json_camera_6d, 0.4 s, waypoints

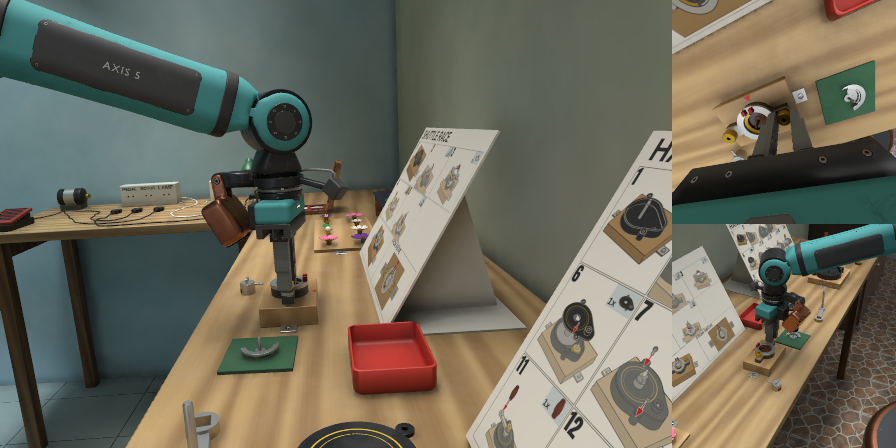R -72 80 707, 5 98 20, -12 21 -97, 18. Camera 284, -5 -98 -20
{"arm": {"position": [-0.072, 0.080, 0.707], "rotation": [0.992, -0.026, -0.127, -0.119, 0.207, -0.971], "gripper": 0.018}}

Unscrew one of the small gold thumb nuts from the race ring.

{"arm": {"position": [-0.072, 0.080, 0.707], "rotation": [0.987, -0.018, -0.161, -0.153, 0.207, -0.966], "gripper": 0.033}}
